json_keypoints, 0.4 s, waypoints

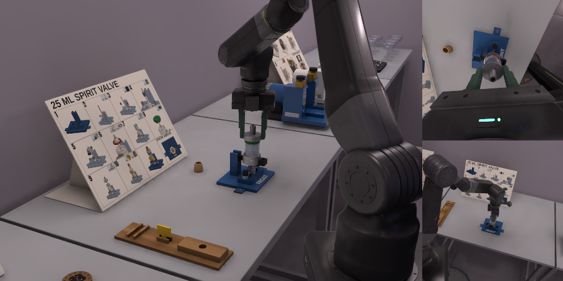R 267 -449 140, 0 0 -100, -99 17 0, 46. Base. Camera 350 811 578, 2 -94 -34, -100 -2 0
{"arm": {"points": [266.8, -449.2, 259.6, 299.0, -454.9, 139.6, 234.3, -443.9, 139.6]}, "base": [0.0, 0.0, 0.000]}

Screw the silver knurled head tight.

{"arm": {"points": [266.2, -449.2, 259.9, 280.8, -473.6, 140.1, 253.5, -424.9, 139.8]}, "base": [-0.1, 0.1, 0.000]}
